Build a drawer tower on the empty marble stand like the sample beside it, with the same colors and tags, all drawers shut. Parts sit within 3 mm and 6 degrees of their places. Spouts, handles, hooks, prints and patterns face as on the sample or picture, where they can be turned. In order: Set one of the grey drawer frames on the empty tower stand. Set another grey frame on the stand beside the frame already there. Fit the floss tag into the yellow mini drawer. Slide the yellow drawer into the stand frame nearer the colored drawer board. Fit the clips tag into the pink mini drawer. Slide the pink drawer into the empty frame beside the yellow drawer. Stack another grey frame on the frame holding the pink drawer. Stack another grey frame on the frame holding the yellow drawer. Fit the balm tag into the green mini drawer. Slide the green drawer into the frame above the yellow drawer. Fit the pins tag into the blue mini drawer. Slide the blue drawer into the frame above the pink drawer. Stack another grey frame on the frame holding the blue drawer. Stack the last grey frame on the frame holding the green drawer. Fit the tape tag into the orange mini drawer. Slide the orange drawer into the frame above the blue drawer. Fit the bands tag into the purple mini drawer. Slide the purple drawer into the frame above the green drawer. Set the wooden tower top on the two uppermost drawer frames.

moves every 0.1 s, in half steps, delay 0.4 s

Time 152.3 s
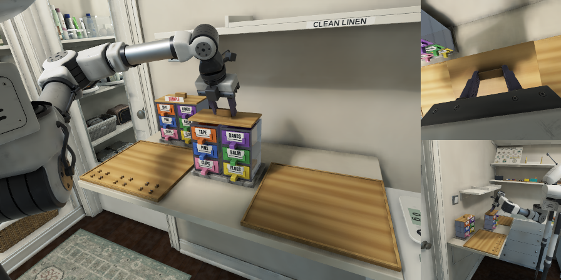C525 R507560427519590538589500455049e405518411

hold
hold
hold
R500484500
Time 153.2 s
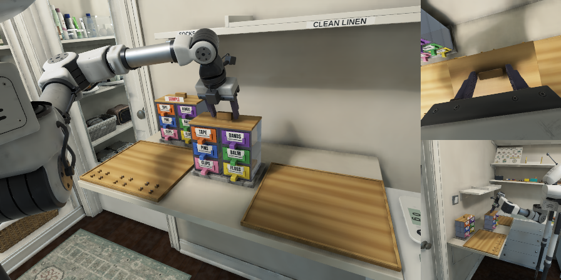C525 R507560427520590539589499455064e405518411

R465470426
R456480414
R455492410
R456500416
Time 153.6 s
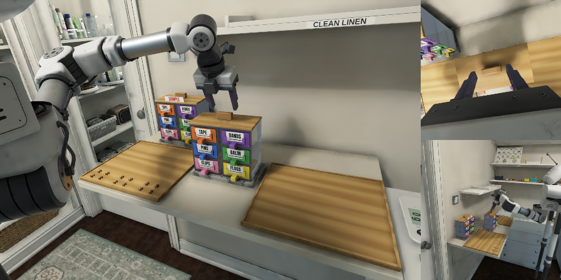C525 R506553424520590538589499455064e404515409

R467504434
R477504456
R488502478
R496502493498500500500
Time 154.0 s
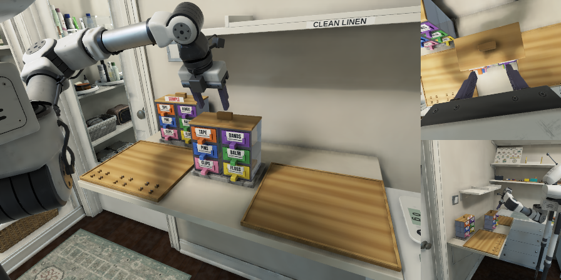C525 R498549408520590539589499455064e398510406

hold
hold
R500500500
hold
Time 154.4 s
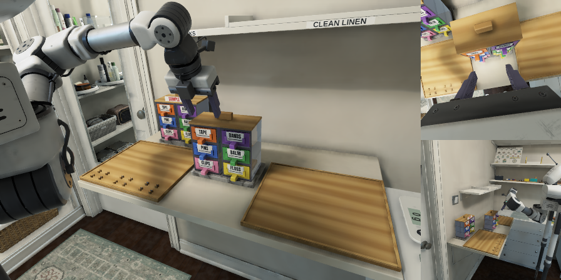C525 R492549398520590539589500455064e395509404

hold
hold
hold
hold
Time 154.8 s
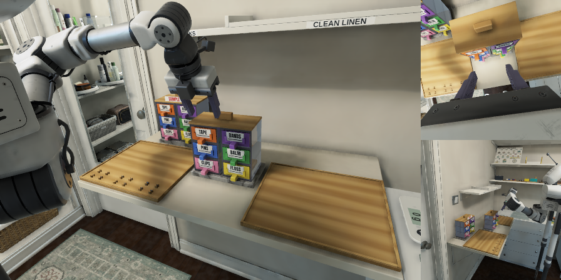C525 R492549398520590538589499455064e395509404

hold
hold
hold
hold
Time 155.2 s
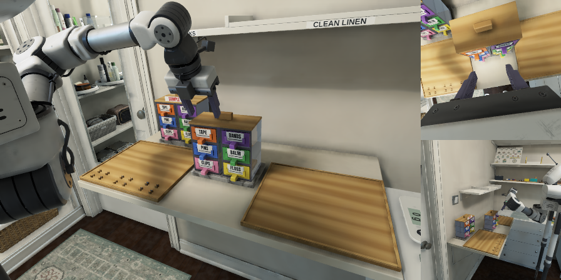C525 R492549398520590538589499455064e395509404

hold
hold
hold
hold
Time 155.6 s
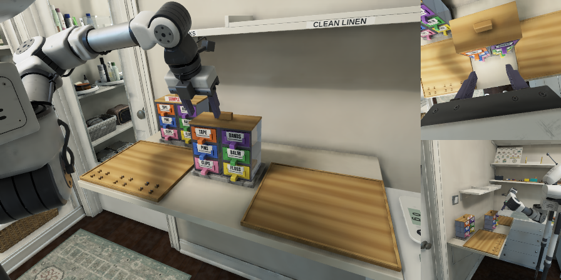C525 R492549398520590538589499455064e395509404

done
